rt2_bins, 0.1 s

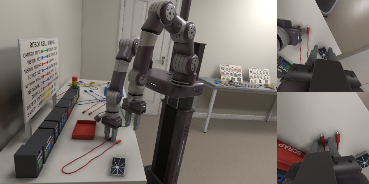R 403 94 813, 1 1 -100, -42 91 0, 35. L 366 225 945, -1 0 -100, -42 91 0, 35. Base. Camera 756 816 1322, -54 -79 -29, -84 53 12

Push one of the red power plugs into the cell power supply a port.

0 128 128 128 128 128 127 160 128 128 128 128 128 128 160 128 128 128
